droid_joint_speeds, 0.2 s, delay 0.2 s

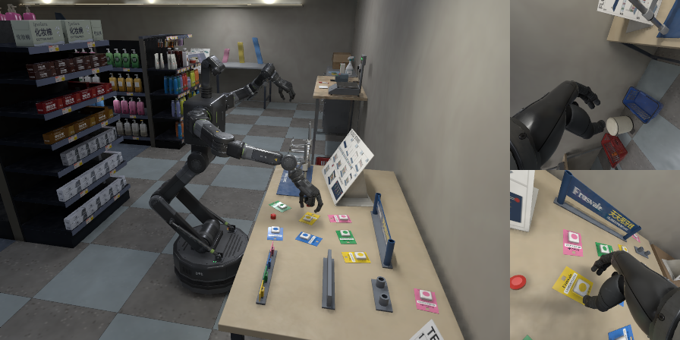R joints 87 53 -95 53 75 -46 30, 640 -513 67, 0 0 -100, 93 -36 0, 53, tips 15 13 125, 23 81 126, 7 80 125, -10 40 66, -21 39 59. L joints 97 71 -55 119 69 -101 12, 429 380 353, 14 46 -88, -96 28 0, 32, tips 15 -23 124, 24 -70 125, 6 -71 125, -10 -40 66, -21 -39 59. Torso joints 279. Base. Camera 657 -1877 827, -17 90 -40, 98 19 1

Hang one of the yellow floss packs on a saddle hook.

[-0.15, -0.05, 0.02, -0.08, -0.02, 0.14, 0.02, 0.45, 0.000, 0.000, 0.000, 0.000, 0.000, 0.000, 0.000, 0.000, 0.000, 0.000, 0.000, 0.000, 0.000, 0.000, 0.000, 0.00, 0.00, 0.00, 0.00, 0.00, 0.00, 0.00, 0.67, 0.000, 0.000, 0.000, 0.000, 0.000, 0.000, 0.000, 0.000, 0.000, 0.000, 0.000, 0.000, 0.000, 0.000, 0.000, 0.000, 0.000, 0.000, 0.00]
